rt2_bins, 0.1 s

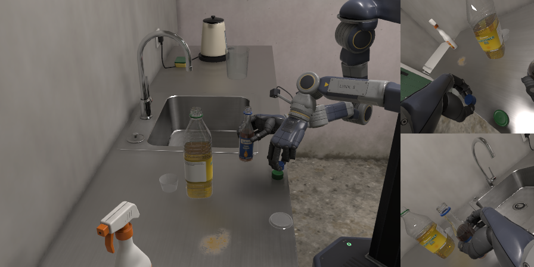R 527 -261 109, 96 7 -26, 9 -99 5, 38, tips 16 21 124, 22 74 125, 4 74 125, -13 73 122, -27 69 109. L 547 -105 90, 0 -1 -100, -99 -17 0, 19, tips 15 -31 124, 24 -65 125, 5 -64 125, -10 -43 56, -22 -42 51. Camera 1326 551 729, -53 -70 -47, -79 62 -4

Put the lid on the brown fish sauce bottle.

0 113 135 128 128 128 122 194 128 128 128 128 128 128 128 128 128 128 128 128 128 128 128 118 118 142 128 128 133 244 128 128 128 128 128 128 128 128 128 128 128 128 128 128 128
